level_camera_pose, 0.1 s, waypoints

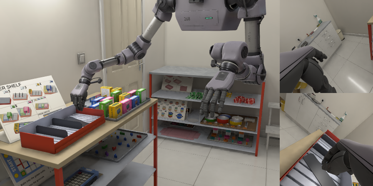R -331 440 1404, -3 100 -6, -35 -7 -93, 0, tips 15 44 124, 21 54 125, 5 52 125, -12 42 60, -27 39 55. L 258 289 897, 0 100 0, 72 0 69, 96, tips 15 12 123, 26 -105 124, 5 -106 125, -16 -106 122, -40 -102 103. Base. Camera 558, 0 25 97, 100 1 0
R417610601497600494465493407000t500500500i500500500m500500500r500500500l500500500 L565572474500600500572500569096t500500500i500500500m500500500r500500500l500500500 B500500500

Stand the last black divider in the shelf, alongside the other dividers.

R417611601497600494465493407000t501504499i500498500m500500499r500500498l499500499
